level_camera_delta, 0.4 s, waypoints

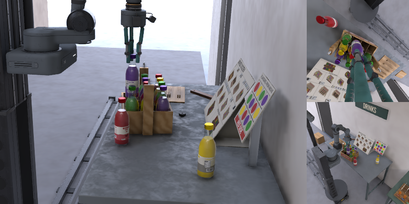R -74 375 1698, -1 100 0, -96 -1 28, 29. Base. Camera 660, 1 31 95, 100 -3 0

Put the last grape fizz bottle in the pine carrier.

R498565500501500501471
